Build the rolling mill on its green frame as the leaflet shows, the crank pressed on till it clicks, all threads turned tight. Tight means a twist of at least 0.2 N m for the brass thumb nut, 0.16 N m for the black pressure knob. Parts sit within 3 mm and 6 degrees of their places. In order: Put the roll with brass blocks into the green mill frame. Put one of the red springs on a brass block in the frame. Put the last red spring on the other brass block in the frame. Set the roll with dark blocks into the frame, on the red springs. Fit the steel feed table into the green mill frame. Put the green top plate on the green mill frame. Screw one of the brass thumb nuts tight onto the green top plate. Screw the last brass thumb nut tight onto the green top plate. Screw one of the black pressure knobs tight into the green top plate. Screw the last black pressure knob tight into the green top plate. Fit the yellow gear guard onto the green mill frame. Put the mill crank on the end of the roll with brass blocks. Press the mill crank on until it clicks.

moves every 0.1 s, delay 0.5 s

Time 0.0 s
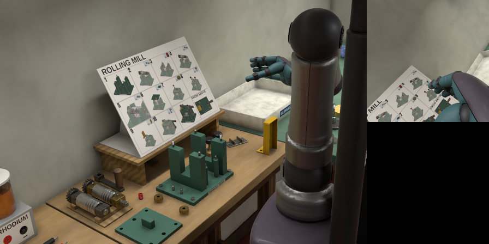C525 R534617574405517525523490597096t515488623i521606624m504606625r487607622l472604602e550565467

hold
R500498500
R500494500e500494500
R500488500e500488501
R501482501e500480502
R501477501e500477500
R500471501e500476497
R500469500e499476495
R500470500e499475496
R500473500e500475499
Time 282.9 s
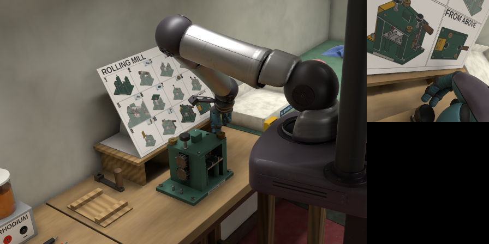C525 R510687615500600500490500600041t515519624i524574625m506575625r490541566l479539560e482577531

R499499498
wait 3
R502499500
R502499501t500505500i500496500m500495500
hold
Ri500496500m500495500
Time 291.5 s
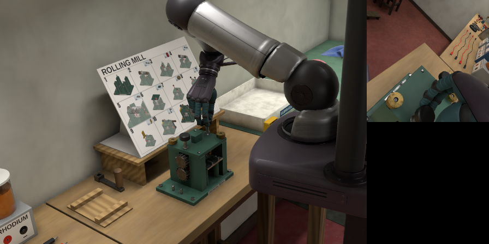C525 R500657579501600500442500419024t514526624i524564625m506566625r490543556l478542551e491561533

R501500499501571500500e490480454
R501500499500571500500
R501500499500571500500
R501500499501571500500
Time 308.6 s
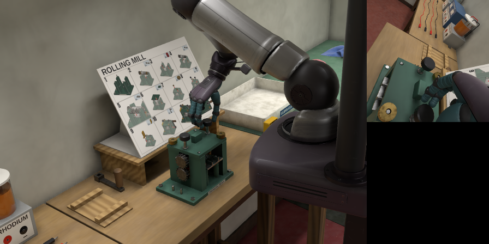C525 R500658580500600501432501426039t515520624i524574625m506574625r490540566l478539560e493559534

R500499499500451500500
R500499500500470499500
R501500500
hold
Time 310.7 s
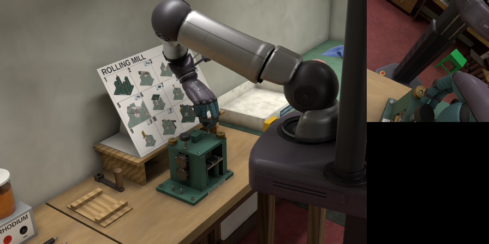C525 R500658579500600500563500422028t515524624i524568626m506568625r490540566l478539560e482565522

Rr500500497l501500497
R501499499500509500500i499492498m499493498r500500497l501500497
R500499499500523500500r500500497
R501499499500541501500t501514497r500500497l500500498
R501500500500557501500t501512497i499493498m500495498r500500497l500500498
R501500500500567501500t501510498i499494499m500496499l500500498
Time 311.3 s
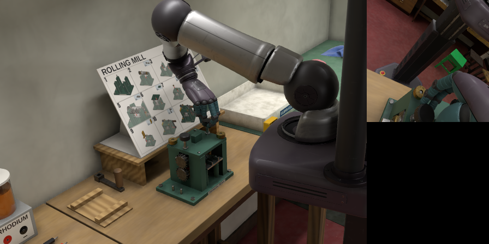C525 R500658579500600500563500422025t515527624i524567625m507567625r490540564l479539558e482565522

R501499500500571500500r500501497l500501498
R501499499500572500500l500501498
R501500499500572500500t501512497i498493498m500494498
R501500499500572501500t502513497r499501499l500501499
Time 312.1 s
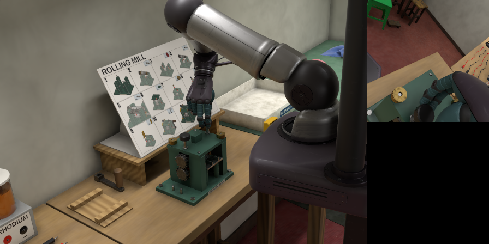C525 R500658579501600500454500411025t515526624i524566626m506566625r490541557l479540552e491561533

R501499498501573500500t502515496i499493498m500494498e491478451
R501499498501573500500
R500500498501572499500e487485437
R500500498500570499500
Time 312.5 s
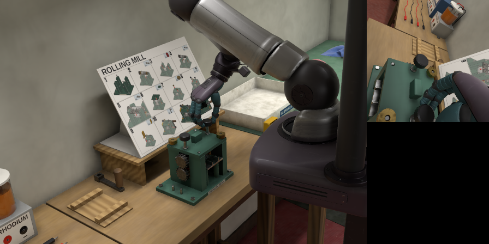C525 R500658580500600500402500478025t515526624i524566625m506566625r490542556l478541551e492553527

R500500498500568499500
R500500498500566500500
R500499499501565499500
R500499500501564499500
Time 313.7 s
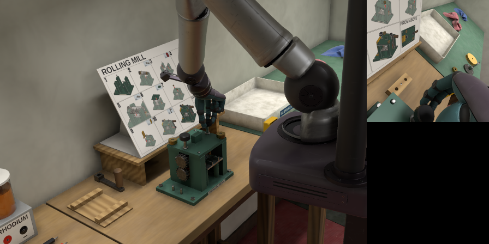C525 R500659579500600501567500575025t515526624i524566625m506566625r490543556l478542551e496537506

R500500500499572501500
R500499501499569501500
R500499501499561500500
R500499500500548500500
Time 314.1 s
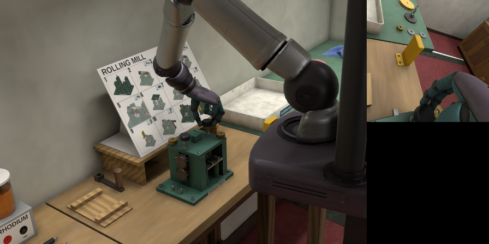C525 R500659579500600501600500496025t515526624i524566625m506566625r490543556l478542551e491547518

R501499500500530501500t502512497
Rt502511497i499493498m500495498
Rt502512497m500494498
Rt502510498i499494498m500496498
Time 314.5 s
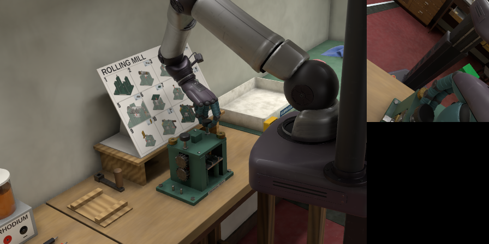C525 R500659579500600500563500422025t515526624i524566625m506566625r490543556l478542551e495554532

hold
Rt501507499i499496499m500497499
Rt500502500i500499500m500499500
Rt500499500i500501500m500501500
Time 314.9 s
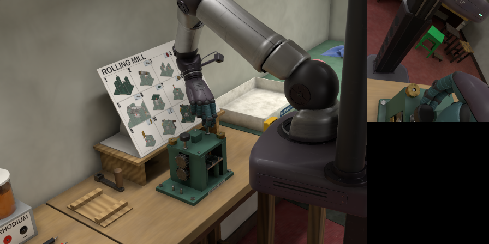C525 R500659579500600500532500405025t515526624i524567625m506566625r490543556l478542551e497554536

Rt500497500i500503500m500503500
Rt500495500i500505500m500506500
Rt500494500i500506500m500507500r500499502l500499501
Rt500497500i500504500m500504500r500498506l501498505
Rr500498504l500498504
R501500499500497500500r500498506l501498506
R500500499500485500500r500499505
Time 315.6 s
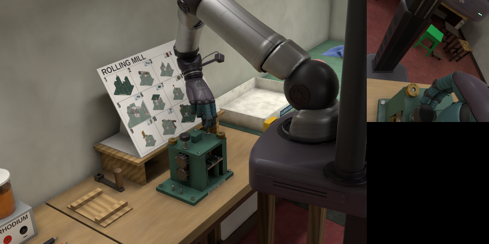C525 R500659579500600500532500405030t515524624i524569625m506569625r490543556l478542551e497554536

R500500499500469500500l501500504
R500499499500452500500
R501499499501440500500r500500501
R500499499501433500500r500500501e488483462
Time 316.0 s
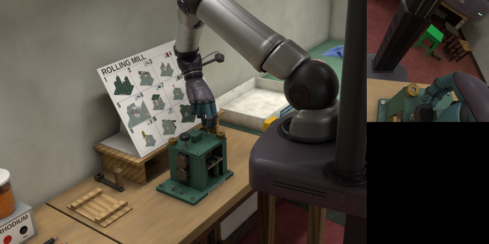C525 R500659579500600500533500405039t515520624i524574625m506574625r490541560l478540555e497554535

R501499498501430499500
R500499499500429499500
R501499499500429499500
R501499499500429500500e510471463
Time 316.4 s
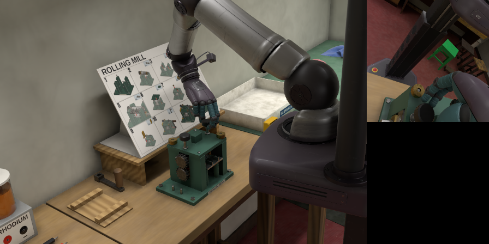C525 R500659579499600500567500425039t515520624i524574625m506574625r490540565l479539559e493553529

R501499499500429500500
R501499499500429500500
R501500499501430500500
R501500499501431500500
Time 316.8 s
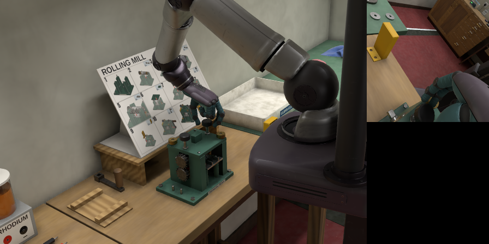C525 R500659579500600500600500499039t515520624i524574625m506574625r490540566l479539559e492545514

R501501497500432501500
R501500496499433501500e476521484
R502500497499433501500e475526502
R502498499500432501500
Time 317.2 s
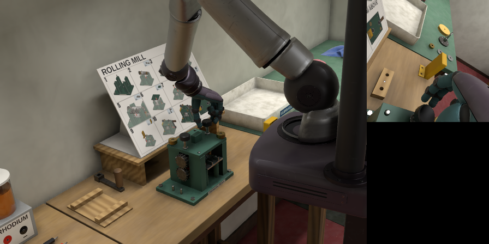C525 R500658580500600500566500575039t515520624i524574625m506574625r490540566l479539559e496536504

R503498500501431501500e494521544
R503498501501430501500
R503499501500430501500e508519558
R503499500499430501500
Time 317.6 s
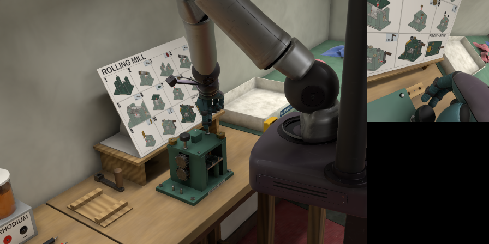C525 R500659579501600499491501600039t515520624i524574625m506574625r490540566l479539559e491540498

R503500500499430501500
R503499500499430501500e507525542
R503499501499430501500
R502499500498430501500
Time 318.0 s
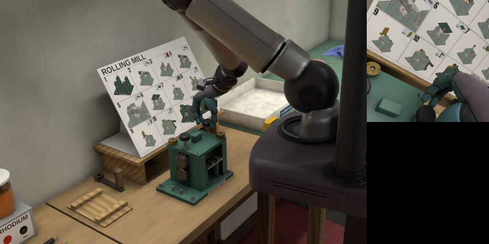C525 R499659579501600501420501560039t515520624i524574625m506574625r490540566l479539559e490547514

R502499500498430500500
R501500500499430500500
R501500500499430500500
R500500500499430500500
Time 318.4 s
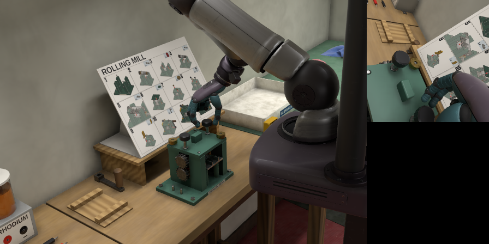C525 R499659579501600501402501480039t515520624i524574625m506574625r490540566l479539559e492555529

R500499499500431500500
R500499499500439500500
R500499499500449500500e481509476
R501499500500467500500
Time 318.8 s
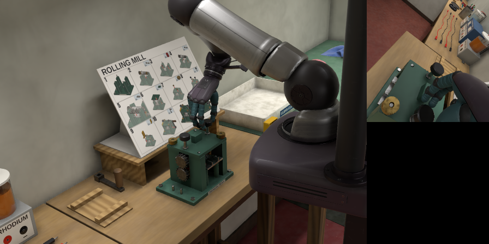C525 R500659579500600500450501413039t515520624i524574625m506574625r490540566l479539559e490562533

Re490508489
hold
hold
hold
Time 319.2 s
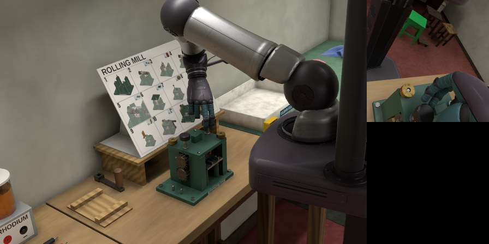C525 R499659579500600500527500404039t515520624i524574625m506574625r490540566l479539559e485566527

Rt500505500i500495500m500495500
hold
Ri500495500m500495500
Rt500504500i500495500m500495500
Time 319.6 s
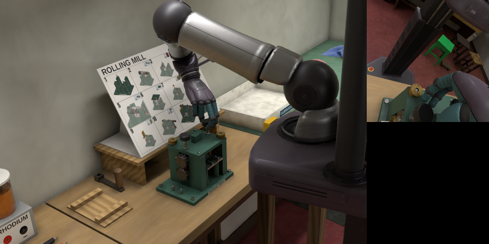C525 R499658579500600500547500412039t515520624i524574625m506574625r490540566l479539559e482567524

Rt500504500i500495500m500495500
Ri499500500m500495500
Ri499498499m500499499
Rt500508498i499495499m500497498r500500498l500500498
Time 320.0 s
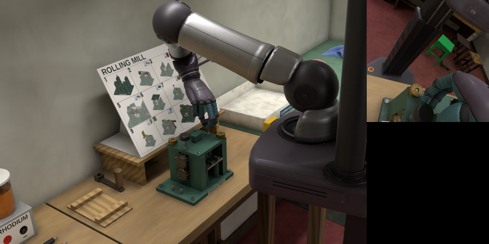C525 R499658579500600500547500412030t515524624i524569625m506569625r490540566l479539559e482567524

Rt501512496i499493498m500495497r500500497
Rt501512497l501500497
R501500499500501500500t501512497i499492498m499493498r500500497
R501499499500513500500r500500497l501501498
R501499500500529500500t501513497l500500498
R501500500500548500500r500500497l500500498
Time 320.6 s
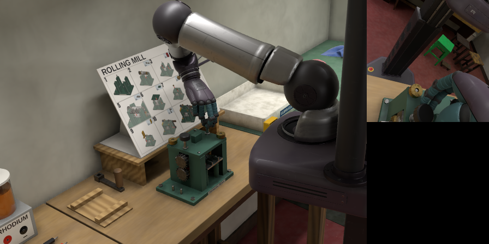C525 R499659579500600500547500412025t515527624i524568626m507567625r490540565l479539558e482567524

R502500500500561500500l500500498
R502500500500569501500t501514496r500501497l500501498
R502500500500572501500i499492498l500501498
R502500499500574501500
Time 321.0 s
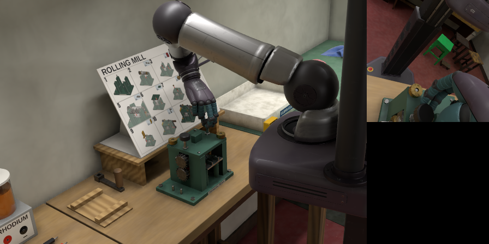C525 R499659579500600500539500408024t515527624i524567625m506565625r490540561l479540556e483567526

R501499499500574500500r500501498l500501498
R501499499500574500500
R501500499500573500500e498477475
R501500499500573500500t503515496r499502499
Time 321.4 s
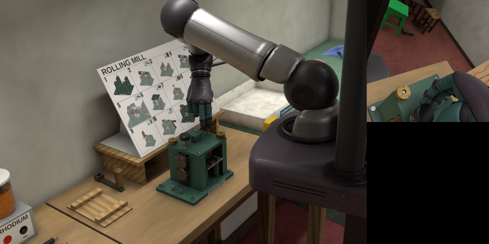C525 R500659580500600500469500405024t515527624i524567625m506565625r490541558l479540553e489564533

R501500498501573500500
R501499498501573500500e489479448
R501500498501574500500
R501500498500574500500e489485436
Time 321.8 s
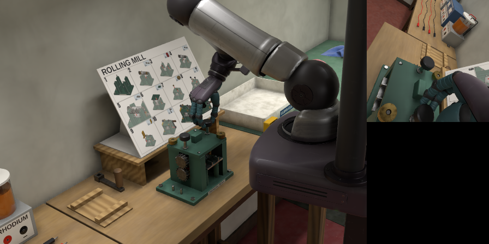C525 R500659580500600500407500464024t514526624i524566625m506565625r490542556l478542551e491556529

R501500498500573499500
R500500498500569499500
R500500498501565499500
R500500499501564499500
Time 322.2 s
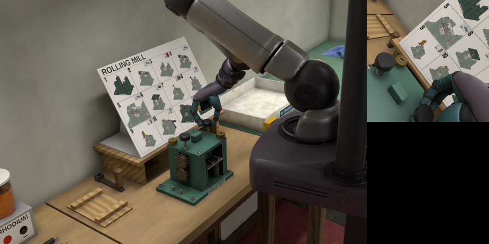C525 R500659580500600500413500549024t514526624i524566625m506565625r490543556l478542551e488549513

R500499499501564499500
R499499499500566499500
R499499499499569499500
R499499499499571499500
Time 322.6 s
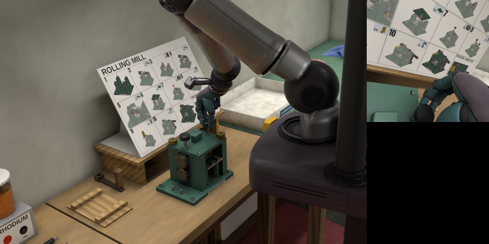C525 R500659579499600499481501598024t514527624i524566625m506565625r490543556l478542551e490541498

R499500499499573500500e488525535
R499500500499573500500
R499500500499573500500
R499500500499573500500
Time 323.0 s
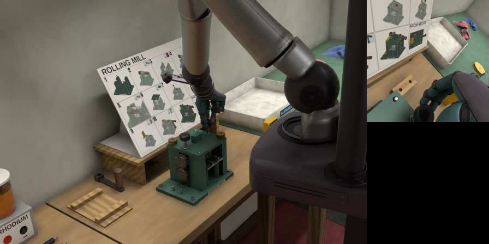C525 R500659579499600501556500583024t514526624i524566625m506565625r490543556l478542551e496536505

R500499501499573501500
R500499501499568501500
R500499501499556501500e514514535
R500499500499544501500t505515497
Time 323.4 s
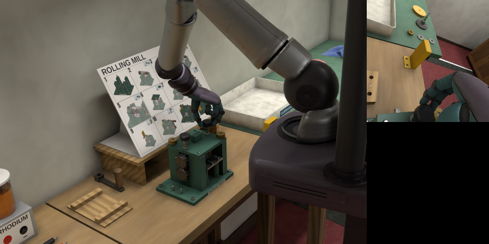C525 R500659579500600501600500509024t515527624i524566625m506565625r490543556l478542551e492545517

R501499501499537501500
R502499501500531500500t508514497i498492498e506506513
R502499501500520500500
Rt511514497i497491498
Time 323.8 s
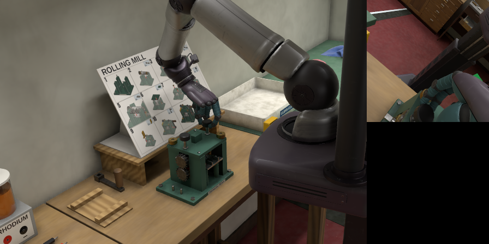C525 R500659579500600501572500431024t513527624i524566625m506566625r490543556l478542551e494553530

hold
hold
hold
Rt506508498i499494498m500498499
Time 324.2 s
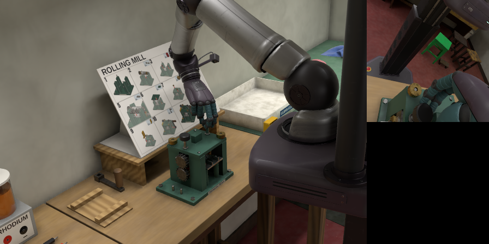C525 R499659579500600500536500407022t510528624i525567625m506564625r490543556l478542551e497555535

Rt501501500i500499500m500499500
Rt500498500i500502500m500502500
Rt500496500i500504500m500504500
Rt502493500i500507500m500509500r500499501l500499501
Rt503493500m500510500r500499502
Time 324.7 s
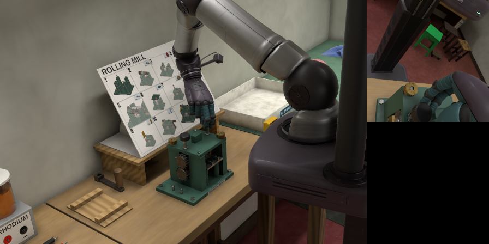C525 R499659579500600499532500405023t511527624i523568626m506563624r490543556l478542551e497555535

Rt503496500i500502500m501507501r500498506l501498505
Rm501502501r500499504l501499504
R501500499500494500500r500497504
R501500499500481500500r500499505l501499503
R501500499500465500500
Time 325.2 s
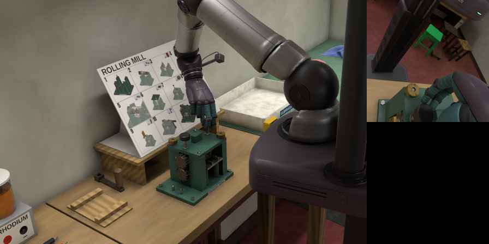C525 R500659579500600500532500405037t513521624i523574626m506572625r490542557l478541551e497555536

R500499499500448500500l501499503
R500499499500437500500l500500502
R500499499500431500500r500500501
R501499499500429500500
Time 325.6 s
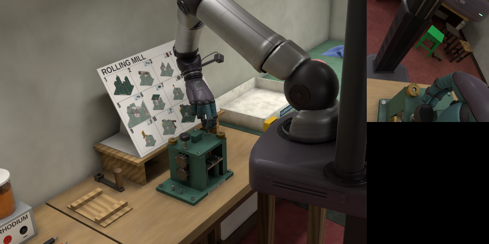C525 R500659580500600500539500408039t514519624i523574626m507574626r490539562l479539556e496555535

R501499499501429500500
R501499499501432500500
R500499499500441500500
R500499499500455500500
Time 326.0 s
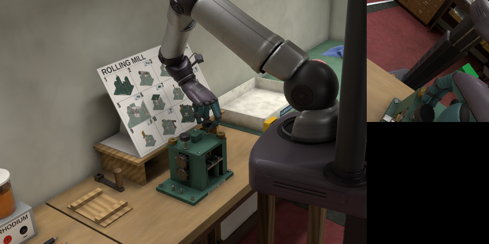C525 R500659579500600500588500453039t514519624i523574626m507574626r490540566l479539559e492551524

R500499499500474500500
hold
R501500500501497500500
hold
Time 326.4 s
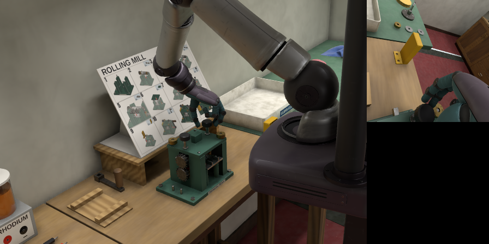C525 R500659579500600500595500532039t514519624i523574626m507574626r490540566l479539559e492542511

hold
hold
hold
hold
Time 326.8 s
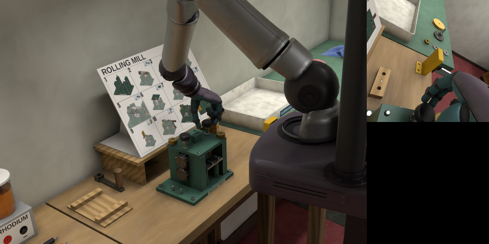C525 R499659579500600499585500553039t514519624i523574626m507574626r490540566l479539559e494540507

R502499501
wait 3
Rt501503501i500496500m500496500
Rt501505501i500494500m500494500
Rt500505500i500494500m500494500
